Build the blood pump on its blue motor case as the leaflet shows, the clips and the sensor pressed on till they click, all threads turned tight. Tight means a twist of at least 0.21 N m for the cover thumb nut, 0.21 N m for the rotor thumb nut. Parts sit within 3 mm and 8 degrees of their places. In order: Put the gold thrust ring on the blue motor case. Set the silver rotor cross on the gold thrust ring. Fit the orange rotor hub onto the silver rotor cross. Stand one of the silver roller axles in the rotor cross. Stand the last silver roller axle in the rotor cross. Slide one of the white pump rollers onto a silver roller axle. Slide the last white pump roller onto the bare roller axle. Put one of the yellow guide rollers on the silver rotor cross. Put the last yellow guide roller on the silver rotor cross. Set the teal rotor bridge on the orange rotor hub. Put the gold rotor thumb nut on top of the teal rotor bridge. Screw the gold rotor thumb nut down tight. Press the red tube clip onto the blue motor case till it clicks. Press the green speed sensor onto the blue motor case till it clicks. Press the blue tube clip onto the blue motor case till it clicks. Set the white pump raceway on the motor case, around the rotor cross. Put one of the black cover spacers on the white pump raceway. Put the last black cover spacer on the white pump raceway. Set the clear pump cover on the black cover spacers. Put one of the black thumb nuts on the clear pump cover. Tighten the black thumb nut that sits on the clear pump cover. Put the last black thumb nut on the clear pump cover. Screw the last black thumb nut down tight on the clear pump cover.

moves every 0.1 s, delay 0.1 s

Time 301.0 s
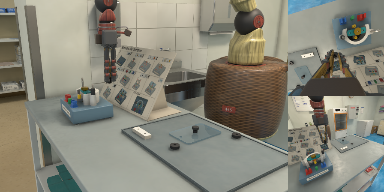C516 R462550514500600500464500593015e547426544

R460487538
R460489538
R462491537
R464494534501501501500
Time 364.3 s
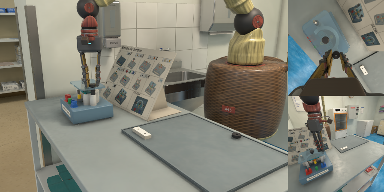C516 R447556513500600500600500492027e536437542

R502497500500537500500
hold
hold
R502497500500502500500
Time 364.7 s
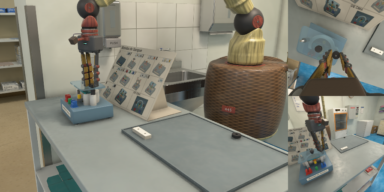C516 R447556514499600500583500444027e537437542

hold
hold
hold
hold
R502497500500501500515
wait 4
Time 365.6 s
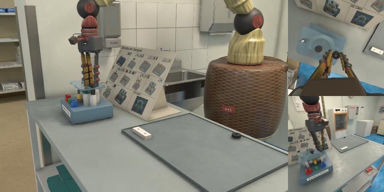C516 R447556514500600500583500444027e537437542

hold
hold
hold
hold
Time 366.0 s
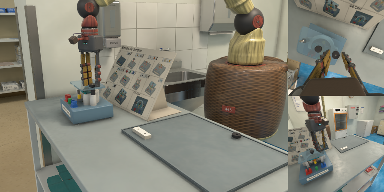C516 R447556513500600500582500443042e536437542

hold
R502492500
R503485500
R509479497500499500500
R519480494500496500506
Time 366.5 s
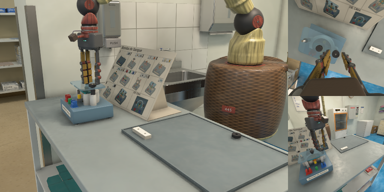C516 R448552513500600500582500443042e537436543

R532486488500491500500
R542493484500486500500
R546500482500482500500
R546504482500480500500
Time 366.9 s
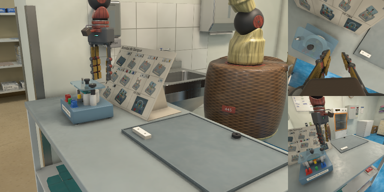C516 R461548508499600500590501456042e546428541

R546507483500480499500
R546508483500480499500
R546509482500480499500
R546509482500480500500
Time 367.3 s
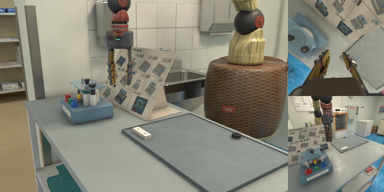C516 R479552501499600500599501483048e555422539

R546509483500481500500
R546508483500481499500
R546509483500480499500
R545509482500480499500
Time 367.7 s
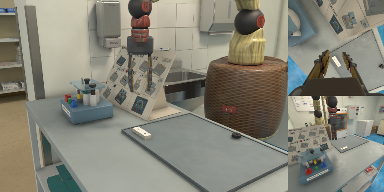C516 R497556493499600500599501511048e564418536

R545509482500480499500
R546509483499480499500
R546509483499480500500
R546509483500481500500
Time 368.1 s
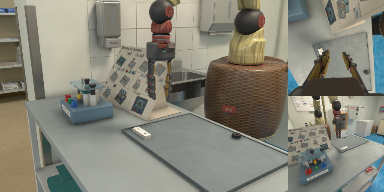C516 R513560487499600500593500536048e572416532

R545508483500481499500
R545509483500480499500
R544509483499480499500
R545509483499480499500
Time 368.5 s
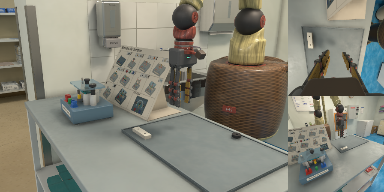C516 R534565479499600500578500563048e580415528

R545510484499481499500
R545510484500481499500
R544509483500480499500
R544509483500480499500
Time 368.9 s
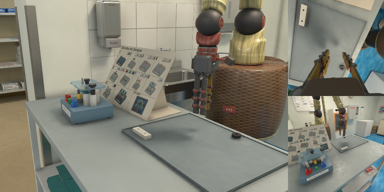C516 R552570471499600501557500582048e587416523

R543510484499481499500
R541511485499482499500
R536510487499487499500
R529509488499492499500
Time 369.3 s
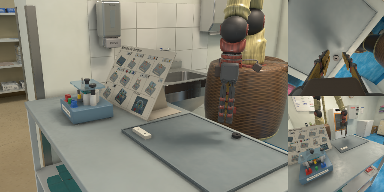C516 R570575465499600501533500594048e594418517

R519508492499496499500
R511508497
R505505500
R502503501
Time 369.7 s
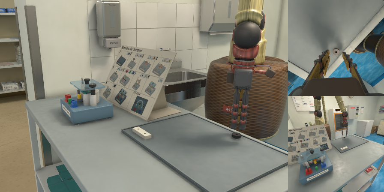C516 R577579461500600500528500596048e598420513

hold
hold
hold
R499498501
hold
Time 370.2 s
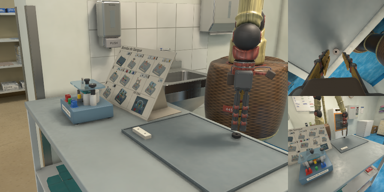C516 R578579461500600500529500596048e598421512

hold
R498499502
hold
hold
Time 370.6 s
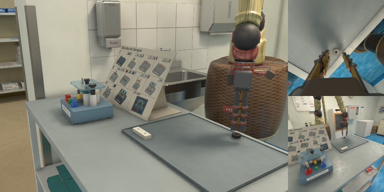C516 R577579461500600500529500596048e597421512

hold
R500498502
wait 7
R500503501
R501507501
R501513501
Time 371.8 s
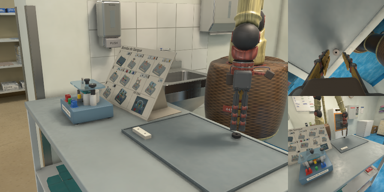C516 R577580461500600500529500596048e597421512

R500515501
R500514502
R500509502
R500505502
